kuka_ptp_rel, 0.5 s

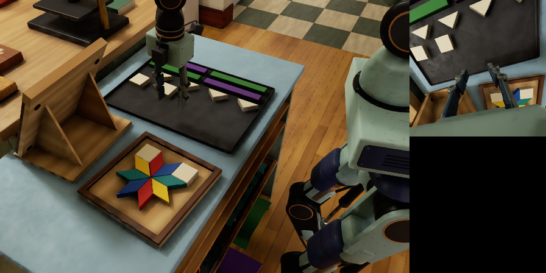R joints 25 41 26 108 -32 34 -50, 516 -48 88, 6 -2 -100, -95 32 -6, 57. Torso joints 404. Base. Camera 253 678 689, 17 -70 -70, -97 -23 0

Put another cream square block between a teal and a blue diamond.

PTP_REL {A1 8.53, A2 10.93, A3 1.35, A4 -18.88, A5 1.97, A6 11.31, A7 -16.36}
